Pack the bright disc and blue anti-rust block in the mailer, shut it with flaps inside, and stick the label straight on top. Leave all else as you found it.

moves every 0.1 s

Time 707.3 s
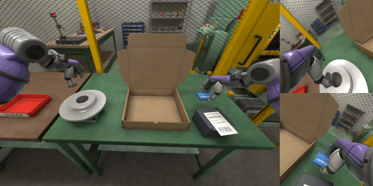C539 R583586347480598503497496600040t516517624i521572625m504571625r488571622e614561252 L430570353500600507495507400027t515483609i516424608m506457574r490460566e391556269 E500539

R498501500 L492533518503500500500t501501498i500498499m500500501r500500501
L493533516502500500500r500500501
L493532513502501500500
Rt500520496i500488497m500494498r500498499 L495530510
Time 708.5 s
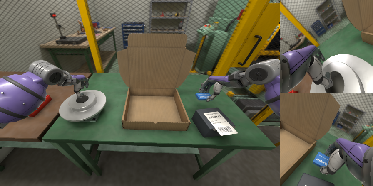C539 R582586347480598503497496600040t515517624i521571625m504571625r488571622e614561252 L426591363501599511494511401029t516484607i516423607m506457575r490460566e393564267 E500539

L500506500
L500511500
L500515499
L500518499
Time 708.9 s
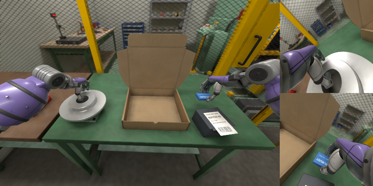C539 R582586347480598503497496600040t515517624i521571625m504571625r488571622e614561252 L426596362501599511494511401029t516484607i516422607m506457575r490460566e393566266 E500539

L500516500
L500513500
L501509500
Lm500500501
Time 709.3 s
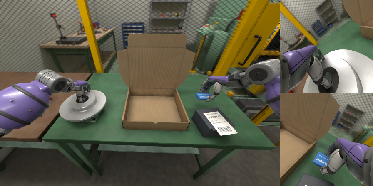C539 R582586347480598503497496600040t515517624i521571625m504571625r488571622e614561252 L426599363501599512494512401029t516484607i516422607m506456572r490460566e393568266 E500539

hold
Rt501522496i499487498 L501507499
Lm500500503
Lt500498500i500503500
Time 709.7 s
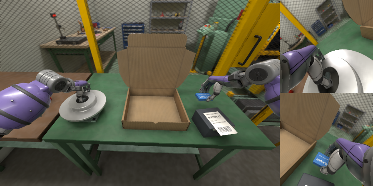C539 R582586347480598503497496600040t515517624i521572626m504571625r488571622e614561252 L426599363500599512494512401029t516484607i516423607m506456572r490460566e393568266 E500539

Rt501520497i500488497m501494499 Lt500495499i500505500
Rt501518497i500489497 Lm500500502
Rt501516498i500490498m501495499 Lt501496500i501505500
Rt501515498i499492498m500496499 Lt501497500i501505500
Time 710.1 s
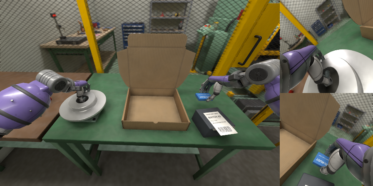C539 R582586347480598503497496600040t515516625i521571626m505571626r488571622e614561252 L426599363500599512494512401021t517479606i517429608m506456572r490460566e393568266 E500539

Rt501514498r500499500 Li500505500
Rt501513498 Li500499500
Lt500497500i500499500
Rt501515498 Lt500497500
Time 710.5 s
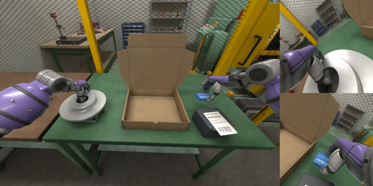C539 R582586347480598503497496600040t515516625i521571626m504571626r488571622e614561252 L426599363501599512494512401018t517476606i517429608m506456572r490460566e393568266 E500539

Rt501519497i500490498m500495499 Lt500496500
Rt501520496m500495498 Lt500497500
Rr500498500 Lt500499499i500503499r500500499
Rt501517497 Lt501491497i502511496m500501500r500500497
Lt501482492i503519491m500500498
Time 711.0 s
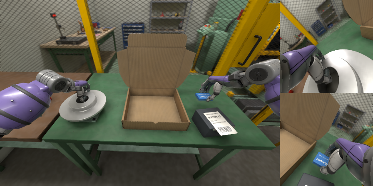C539 R582586347480598503497496600040t516517625i521572626m504571625r488571622e614561252 L426599363500599512494512401016t517474606i517431607m506456571r490460564e393568266 E500539

Lt502476489i504522488m500500497r500500497
Lm500500497r500500497
Lt502475488i502522488m500500497r500500497
Lt503475488i495519489m500500497r500500497
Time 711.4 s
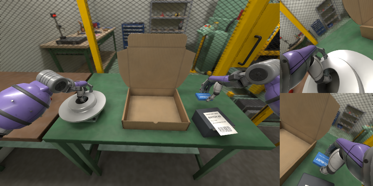C539 R582586347480598503497496600040t516517625i521572626m504571625r488571622e614561252 L426600363501599511495511401012t517472606i524435606m506455567r490460561e393568266 E500539

Lm500500497r500499497
L498503501m500500497
L497500501r500499498
L496495501
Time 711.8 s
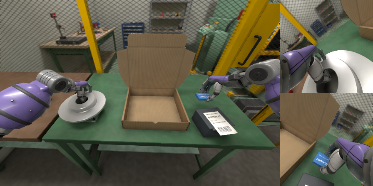C539 R582586347480598503497496600040t516517625i521572626m504571625r488571622e613561252 L426599362501599510494510401011t516471607i522434607m506455563r490459558e393568266 E500539

L496489500t506476487r500499498
L497484500503499500500
L497480500507499500500t505474484i501523486r500499499e493493495
L497477500511499499500t503474484i501524484r500499499e490494490
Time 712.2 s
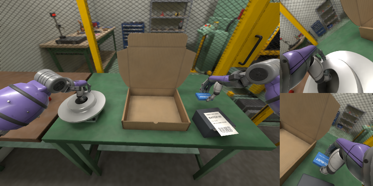C540 R582586346480598503497496600040t516517625i521572626m504571625r488571622e614561251 L426598361500599514494514401010t518470609i519434609m507455563r490458556e393567264 E500539

L497475500514499499500
R500499498t499517497r500498499 L497473501515499499500t503473481i504525483
L498472501516499499500
L498472501514500499500
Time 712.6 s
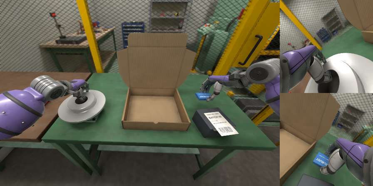C540 R582586346480598503497496600040t515516625i521572626m504571625r487571622e614561251 L426595362501595530494530405013t518474612i518437609m507455563r490457555e390568259 E500539

L498474500511500499500t503469477i504522484
L499475500
hold
hold
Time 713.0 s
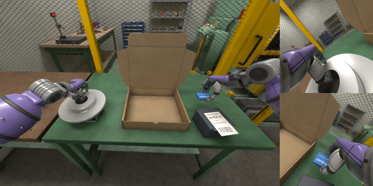C540 R582586346480598503497496600040t515516625i521572626m504571625r487571622e614561251 L426594362502593536495536407014t519476612i518438608m507455563r490457555e389569256 E500539

hold
L499478501500500500500
L499478502496500500500
L499477503490500500500
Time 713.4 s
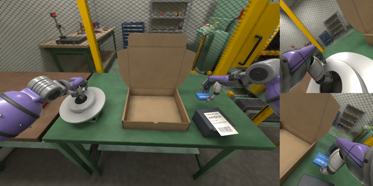C539 R582586347480598503497496600040t515516625i521572626m504571625r487571622e614561252 L426592363502594534495534406012t520475612i519441603m507455563r490457555e389568258 E500539

L500479504484499500500t501466476i503518490
L501479502480500500500t500471480i501511499
R501500498 L501476501478500500500t500474484i499506506r500500501
L502473500477500501500
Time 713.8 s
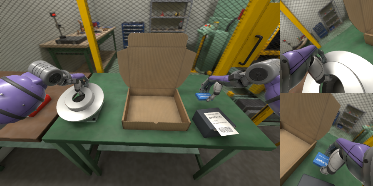C540 R582586346480598503497496600040t515516625i521572626m504571625r487571622e614561251 L426589364501599513495513401007t519472610i521445594m507455563r490457556e393564266 E500539

L506473499477500501500t501476485i498505509
L517474499480500501500
L530468499485500501500
L545471498489500501500
